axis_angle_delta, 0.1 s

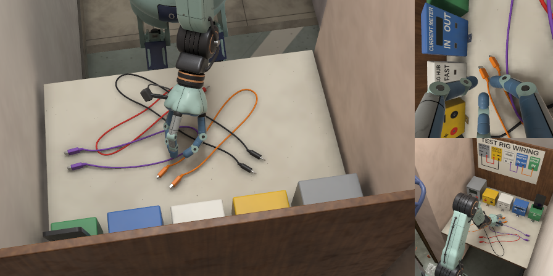R 518 -77 58, 71 -30 -64, -50 43 -75, 23, tips 0 -20 147, 17 9 147, -17 9 147. Base. Camera 1126 -98 1328, -44 6 -90, 16 99 -1

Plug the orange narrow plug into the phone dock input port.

position: 0.1 0.0 -0.4; rotation: -0.73 -0.36 0.58 0.9; gripper: 2.4; thumb: 0.0 0.0 0.0; index: 0.0 0.0 0.0; middle: 0.0 0.0 0.0
base: 0.0 0.0 0.0
